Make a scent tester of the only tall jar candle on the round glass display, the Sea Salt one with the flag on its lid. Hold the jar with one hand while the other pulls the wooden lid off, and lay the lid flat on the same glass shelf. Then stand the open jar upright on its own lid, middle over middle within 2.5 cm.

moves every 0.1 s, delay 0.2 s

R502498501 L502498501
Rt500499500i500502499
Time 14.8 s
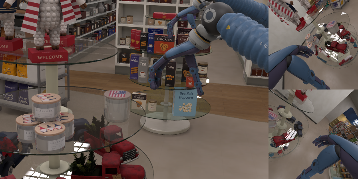C518 R565570675500600500410500543116t515473639i523611642m506611642r489611637e694556714 L540581507500600500590500457116t515527639i523389642m506389642r489389637e637571409

Rt500493496i500509495m500505497r500502499
Rt500485491i500517489m500514492r500510495
Rt500481487i500516488m500518487r500518488
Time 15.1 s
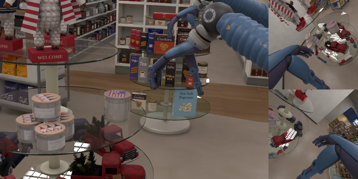C518 R565570675500600500410500543116t515473639i523612642m506611642r489612637e694556714 L540581507500600500590500457116t515527639i523389642m506389642r489389637e637571409

Rt500485487i500516488m500513490r500519486
Rm500512490
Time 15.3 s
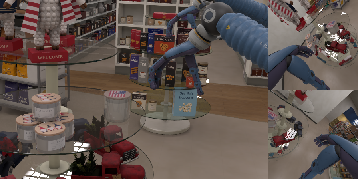C518 R565570675500600500410500543116t515462633i523623635m506620637r489617635e694556714 L540581507500600500590500457116t515527639i523389642m506389642r489389637e637571409

Rt500496496r500508493
Rt500498498
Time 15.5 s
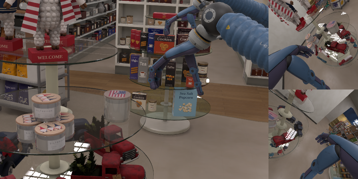C518 R565570675500600500410500543116t515453625i523632628m506629630r489630625e694556714 L540581507500600500590500457116t515527639i523389642m506389642r489389637e637571409

hold
R500502499498500501500 L501499505
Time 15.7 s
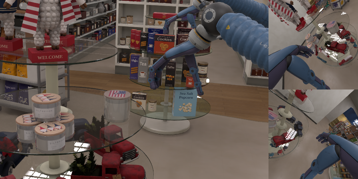C518 R565570675500600500410500543116t515451623i523635626m506635625r489635621e694556714 L540581507500600500590500457116t515527639i523389642m506389642r489389637e637571409

R496507495495501503500 L500500511500501500500
R490514492491502506500 L498502521500502500500
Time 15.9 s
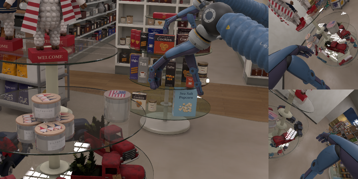C518 R565570675500600500410500543116t515450622i523635625m506635625r489636620e694556714 L540581507500600500590500457116t515527639i523389642m506389642r489389637e637571409

R484520488487502509500 L497504529500503500500
R481525486485503510500 L496506533500503500500
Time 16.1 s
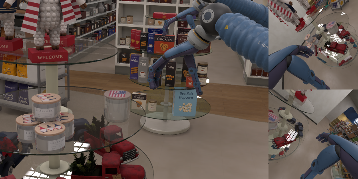C518 R563572673497600496410499544116t515450622i523635625m506635625r489636620e694557715 L540581510500600500590500456116t515527639i523389642m506389642r489389637e636569410

R481526485484503510500e493523512 L496506534500503501500
R481526484484503510500e494523511 L496505533500503501500
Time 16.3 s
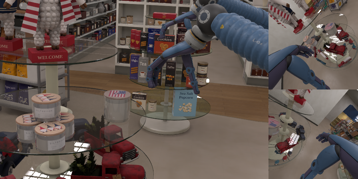C518 R559577670490599486411498546116t515450622i523635625m506635625r489636620e693561717 L539583516501600500589499454116t515527639i523389642m506389642r489388637e635566413

R482526483484503511500e493526512 L497505533500503500500
R481527483483503511500e493528512 L497506533501503500500
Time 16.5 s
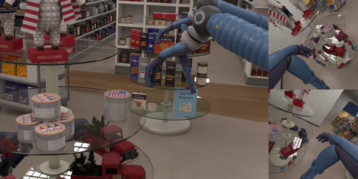C518 R554583666483595475412497548116t515450622i523635625m506635625r489636620e692566720 L537584523500600500588500452116t515527639i523389642m506389642r489388637e633562417

R481526484483503511500 L496505533501504500500
R481527484484503510500 L495506533
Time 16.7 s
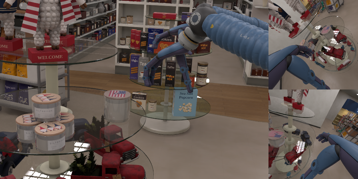C518 R549588662475590465414496550116t515450622i523635625m506635625r489636620e691571722 L536586530500600499587499450116t515527639i523389642m506389642r489388637e631559421

R481527483484503510500 L496506534500503500500
R481527483484503511500 L497506534500504501500
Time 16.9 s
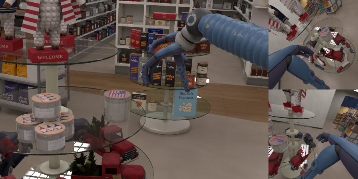C518 R544594658468584456415495553116t515450622i523635625m506635625r489636620e690576725 L535587537500600500585499447116t515527639i523389642m506389642r489388637e628556425

R480528484484503511500 L496505533500504501500
R480528483484503511500e486532504 L496505533501503500500
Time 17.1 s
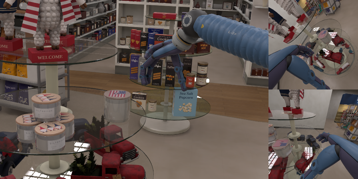C518 R539599654461576447417496555116t515450622i523635625m506635625r489636620e688582727 L534589544501600500584499446116t515527639i523389642m506389642r489388637e626553430

R480528482483503511500e484533502 L496506533501503500500
R480528482483503510500 L496506533500503500500
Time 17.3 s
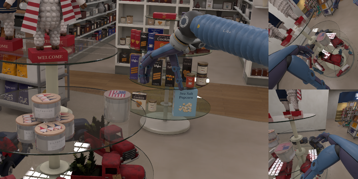C518 R534605650454566440418495557116t515450622i523635625m506635625r489636620e686589728 L533591551500600499582500443116t515527639i523389642m506389642r489388637e623551435

R481529482484503510500 L496505534500503501500
R479530481484503511500 L496506534500503501500
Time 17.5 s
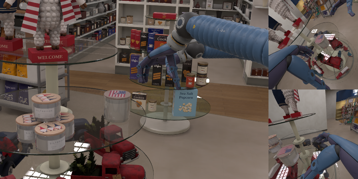C518 R529610646448555434420496560116t515450622i523635625m506635625r489636620e683595729 L532592558500600500581500442116t515527639i523389642m506389642r489388637e620549440

R476531478484503511500 L496505534501503500500
R473531474485503509500 L496505533501503500500
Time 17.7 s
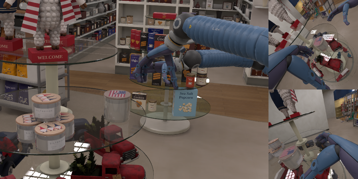C518 R525616642444544430421497562116t515450622i523635625m506635625r489636620e679604729 L530594565500600499580500440116t515527639i523389642m506389642r489388637e617547446

R472528472487503508500e467568477 L496506532500503500500e480501527
R474524471491502506500e468556473 L497505529500503500500e477509521
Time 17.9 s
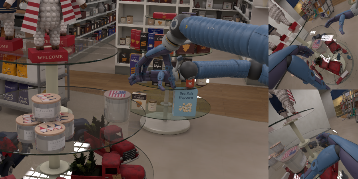C518 R519622636440532427422498563116t515450622i523635625m506635625r489636620e673618728 L529595572500600500579500438116t515527639i523389642m506389642r489388637e615545451

R475521471494501505500e470545471 L498503522e479511516
R479516475496501503500 L500501513501501501500
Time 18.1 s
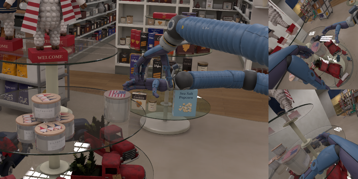C518 R512628630437522425423500564116t515450622i523635625m506635625r489636620e667631723 L528597578500600499577499436116t515527639i523389642m506389642r489388637e612545456

R486509481 L502499506
R493503490
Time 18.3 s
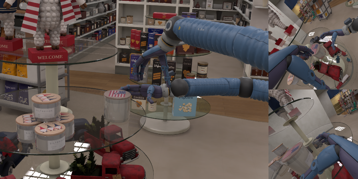C518 R507632624437518425424500564116t515450622i523635625m506635625r489636620e661640718 L527598582501600500576499436116t515527639i523389642m506389642r489388637e608547459

L503497502
hold
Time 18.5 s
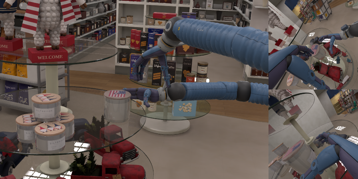C518 R504634621436517425424500565116t515450622i523635625m506635625r489636620e657644714 L527598583500600500576500435116t515527639i523389642m506389642r489388637e607547460

hold
hold
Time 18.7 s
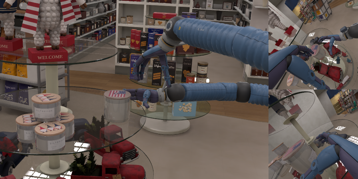C518 R504634620436517425424500565116t515450622i523635625m506635625r489636620e656645713 L528598583500600500576500435116t515527639i523389642m506389642r489388637e607547460

hold
hold
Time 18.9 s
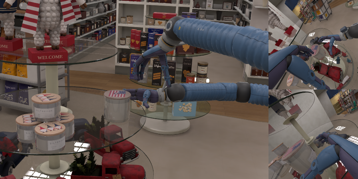C518 R504634621436517425424500565116t515450622i523635625m506635625r489636620e656645713 L528598584500600500576500435116t515527639i523389642m506389642r489388637e607547460

R503497500 L503497500
R503496501 L504496500
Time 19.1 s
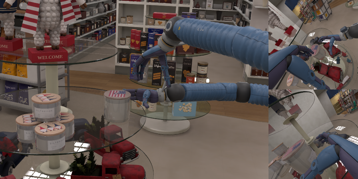C518 R503634621436517425424500565116t515450622i523635625m506635625r489636620e656645713 L527598583500600500576500435116t515527639i523389642m506389642r489388637e607547460

R503496501
hold
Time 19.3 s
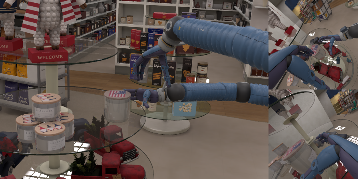C518 R504634620436517425424500565116t515450622i523635625m506635625r489636620e656645713 L528598583500600500576500435116t515527639i523389642m506389642r489388637e607547460

hold
R495499494t500500501i500498501m500499501r500499501
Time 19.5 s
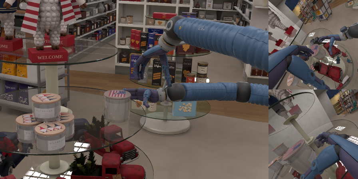C518 R504634621436517425424500565116t515450622i523635625m506635625r489636620e656645713 L528597583500600500576500435116t515527639i523389642m506389642r489388637e607547460

R488500486t500503504i500495504m500496504r500496504e485499484
R482501478t500506507i500491507m500492507r500492507e479498477
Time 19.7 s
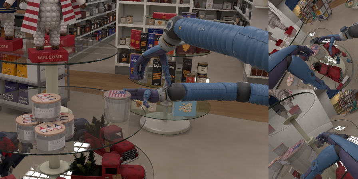C518 R504634620436517425424500565116t515450622i523635625m506635625r489636620e656645713 L528598583500600500576500435116t515527639i523389642m506389642r489388637e607547460

R479500475t500508508i500490508m500490508r500490508
R480501477t500510508i500489508m500489508r500489508
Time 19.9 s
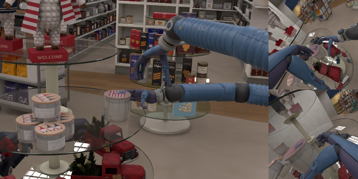C518 R500634617436517425424500565116t515452625i523632628m506633627r489634622e653645710 L528598583500600500576500435116t515527639i523389642m506389642r489388637e607547460

R485500483t500511507i500489508m500489508r500489508
R493499491t500511506i500489507m500489507r500489507
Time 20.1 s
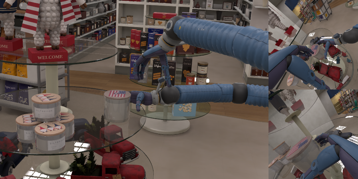C518 R495635611436517425424500565116t515458631i523625633m506626632r489627628e649645705 L528598583500600500576500435116t515527639i523389642m506389642r489388637e607547460

Ri500489505m500489506r500489506
Rt500506503i500489503m500489503r500489503
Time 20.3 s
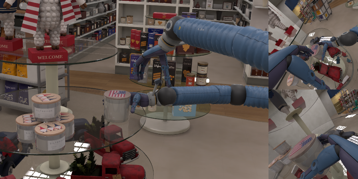C518 R492635608436517425424500565116t515465635i523618638m506619638r489620633e645645701 L528598583500600500576500435116t515527639i523389642m506389642r489388637e607547460

R502498501t500506502i500489501m500489501r500489502 L502497501
Rt500508503i500490500m500489500r500489501
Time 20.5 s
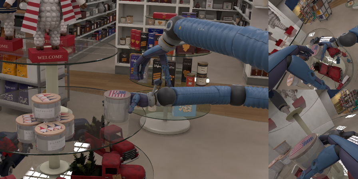C518 R492635608436517425424500565116t515470638i523611641m506612641r490613636e645646700 L528598583500600500576500435116t515527639i523389642m506389642r489388637e607547460

Rt500509502i500501500m500501500r500500501
Rt500501500i500499500m500499500r500499500
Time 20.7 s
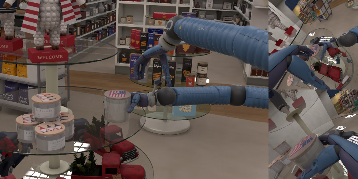C518 R492635608436517425424500565116t515474639i523605642m506606642r490607637e645646700 L528597583500600500576500435116t515527639i523389642m506389642r489388637e607547460

R502498500t500499500i500497501m500499501 Lt500503499i500497498m500499499
Rr500501500 Lt500510495i500489494m500492496r500496498
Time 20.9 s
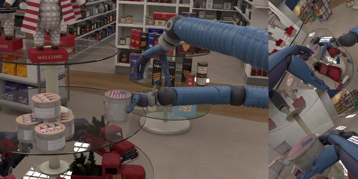C518 R492635608436517425424500565112t515478640i523605642m506605642r490606638e645646699 L528597583500600500576500435116t515527639i523389642m506389642r489388637e607547460

Rt500507503i500488500m500489500r500499500 Lt500516490i500484490m500486491r500488493
Lt500518487i500484488m500484489r500485490
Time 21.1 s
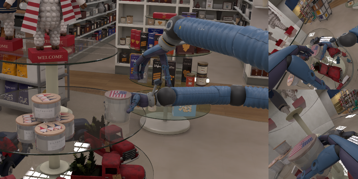C518 R492635608436517425424500565114t515475639i523603642m506604642r490605637e645646699 L528597583500600500576500435116t515528638i523388641m506389642r489388637e607547460

Rr500499500 Lt500513489i500488490m500484487r500483487
Rt501512504 Li500491492r500490492
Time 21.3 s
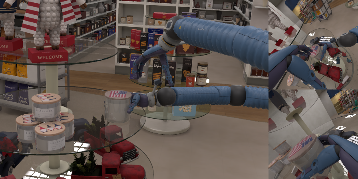C518 R492635608436517425424500565114t515473639i523602642m506603642r490606638e645646699 L528597583500600500576500435116t515539632i523377635m506379636r489381633e607547460

Rr500499500 Lt500503496m500493495r500491493
Rr500499500
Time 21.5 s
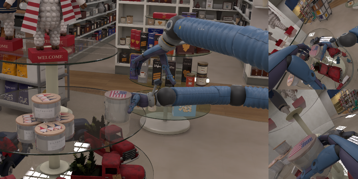C518 R492635608436517425424500565114t515472638i524601642m506602642r490605637e645646699 L528597583500600500576500435116t515548625i523369628m506369628r489371625e607547460

Rt500513505i499489501 Lt500499501i500500501m500500501r500501501
Rt500528507i499480501m500487500r500497500 Lt500496504i500504504m500505504r500505504
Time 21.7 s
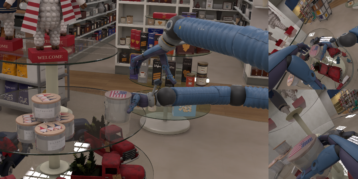C518 R492635608436517425424500565111t515475640i524601642m506602642r490605638e645646699 L528597583500600500576500435116t515549623i523366625m506366625r489366622e607547460

Rt501546507i498472499m500483499r500495501 Li500505504
Rt502551507i498469498m500481498r500494501 Lt500497503i500506504m500505504r500505504
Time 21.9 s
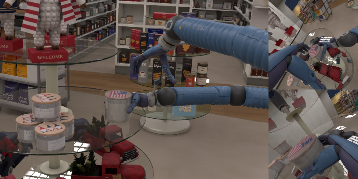C518 R492635608436517425424500565113t515474639i523601642m506602642r490605637e645646699 L528597583500600500576500435116t515549623i523365625m506365626r489366622e607547460

Ri498468498m500480498r500493501 Lt500498502i500505504m500505504r500505504
Rt502542505i498466498m500478498 Lt500499502i500504504m500505504
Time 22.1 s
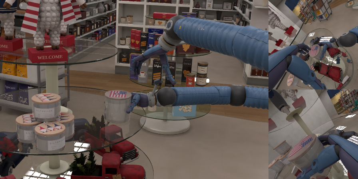C518 R492635608436517425424500565107t515480641i523602642m506603642r490605638e645646699 L528597583500600500576500435116t515546626i523369628m506370629r489370625e607547460

Lt500498502i500503503
Lt500497503
